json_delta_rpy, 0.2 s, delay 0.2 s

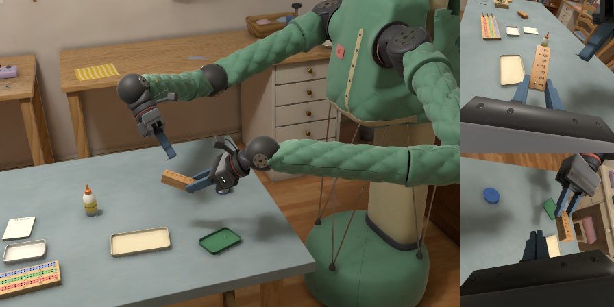R 889 281 168, -28 61 -74, 14 79 59, 1. L 871 408 135, 75 -47 -48, -53 -85 0, 30. Camera 1213 1591 856, -31 -83 -46, -93 37 -4

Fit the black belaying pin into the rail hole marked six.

{"right": {"position": {"x": 4.8, "y": 10.9, "z": 14.2}, "rotation": {"roll": 3.5, "pitch": 12.2, "yaw": -5.8}, "grip": 0.00}, "left": {"position": {"x": -0.1, "y": 0.2, "z": 0.0}, "grip": 0.18}}
